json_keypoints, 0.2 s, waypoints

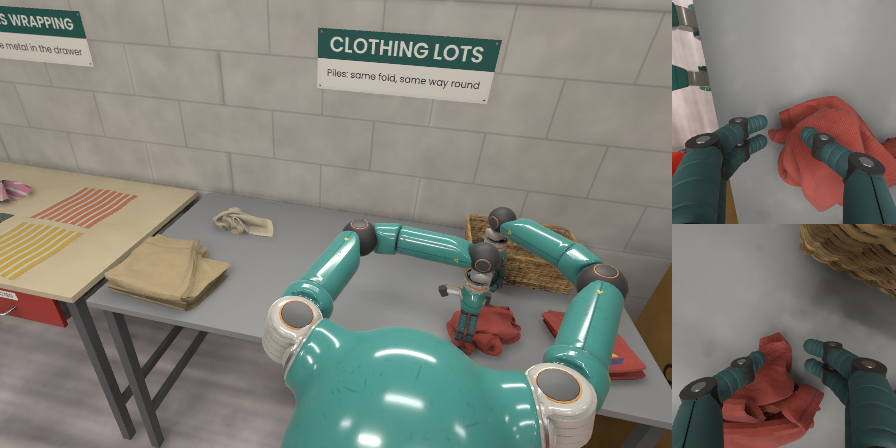R 622 -160 64, -1 -1 -100, 50 -87 0, 40, tips 0 -28 145, 12 28 146, -12 29 147. L 416 -109 66, 0 1 -100, 100 3 0, 34, tips 0 26 145, 12 -25 147, -12 -25 147. Base. Camera -399 9 828, 82 24 -52, 31 -95 4
{"right": {"points": [622.6, -159.2, 184.0, 606.8, -134.3, 63.9, 636.8, -186.1, 64.1], "thumb": [0.0, -28.3, 145.3], "index": [11.5, 28.1, 146.5], "middle": [-11.5, 29.1, 146.5]}, "left": {"points": [415.6, -109.9, 186.0, 442.6, -108.1, 66.0, 388.4, -109.8, 66.0], "thumb": [0.0, 26.1, 145.5], "index": [11.5, -25.2, 146.7], "middle": [-11.5, -25.2, 146.8]}, "base": [0.0, 0.0, 0.000]}

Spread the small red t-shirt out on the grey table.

{"right": {"points": [622.1, -158.7, 164.2, 607.9, -136.1, 44.1, 635.0, -183.0, 44.3], "thumb": [0.0, -24.8, 144.6], "index": [11.5, 24.8, 145.9], "middle": [-11.5, 25.2, 145.9]}, "left": {"points": [415.9, -109.4, 165.3, 442.8, -108.5, 45.3, 388.1, -109.8, 45.4], "thumb": [0.0, 26.7, 145.7], "index": [11.5, -24.7, 146.9], "middle": [-11.5, -25.6, 146.9]}, "base": [-0.1, 0.2, 0.000]}
